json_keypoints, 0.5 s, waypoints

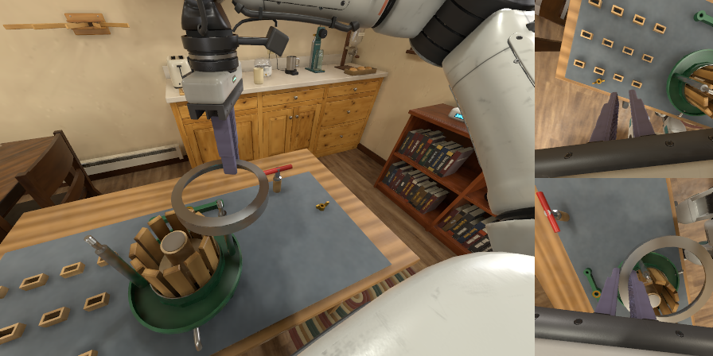R 436 -112 308, 0 -1 -100, -85 53 0, 16. L 380 330 312, 0 0 -100, 38 -92 0, 19. Base. Head -28 41. Camera 145 -39 528, 67 -35 -66, -46 -89 0
{"right": {"points": [436.6, -111.1, 428.2, 451.4, -121.4, 308.2, 420.9, -102.3, 308.2]}, "left": {"points": [379.7, 330.5, 432.4, 387.1, 312.4, 312.4, 372.1, 348.4, 312.4]}, "base": [0.0, 0.0, 0.000], "head": [-0.481, 0.720]}

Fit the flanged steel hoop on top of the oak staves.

{"right": {"points": [462.2, -10.7, 395.3, 470.8, -17.3, 275.4, 454.1, -5.6, 275.3]}, "left": {"points": [379.4, 330.6, 432.6, 386.8, 312.2, 312.6, 371.8, 348.2, 312.5]}}
